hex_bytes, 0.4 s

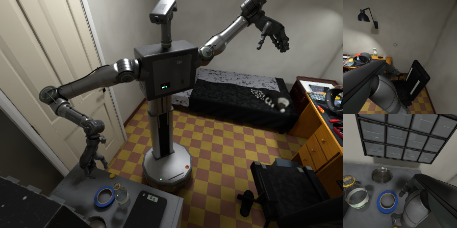R -389 777 428, 32 94 -13, -66 12 -74, 33, tips 17 21 148, 18 91 149, 8 52 88, -12 48 79, -26 46 71. L 510 260 813, -4 76 -65, -100 -3 3, 114, tips 18 13 147, 25 -124 148, 5 -124 149, -15 -125 145, -33 -123 122. Camera 946, 0 65 76, 100 0 0

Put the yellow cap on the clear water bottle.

5516DFAEE76197A743B778008008008008008008008008008008008008008008007F77FC7FB800800800000800800800800800800800800800800800800800800800
